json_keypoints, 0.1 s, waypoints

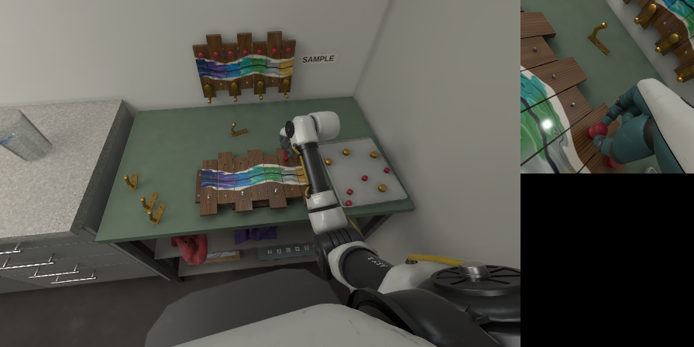R 556 -239 82, 0 0 -100, 95 30 0, 6, tips 15 32 125, 15 61 125, 7 45 62, -10 43 56, -22 42 51. Base. Head -14 54. Camera 63 -21 685, 57 -14 -81, -24 -97 0
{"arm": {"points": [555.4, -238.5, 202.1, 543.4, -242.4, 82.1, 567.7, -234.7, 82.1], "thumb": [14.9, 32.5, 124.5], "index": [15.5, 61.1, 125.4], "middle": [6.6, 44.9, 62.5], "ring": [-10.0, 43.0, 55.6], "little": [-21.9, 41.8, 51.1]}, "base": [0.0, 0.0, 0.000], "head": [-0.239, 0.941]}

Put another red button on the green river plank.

{"arm": {"points": [567.3, -195.4, 197.3, 558.0, -199.1, 77.3, 576.6, -191.8, 77.3], "thumb": [15.8, 44.2, 120.8], "index": [17.3, 49.8, 121.8], "middle": [6.6, 45.0, 62.4], "ring": [-10.2, 43.3, 55.4], "little": [-21.3, 41.3, 51.7]}, "base": [-0.3, -0.3, -0.001], "head": [-0.241, 0.941]}
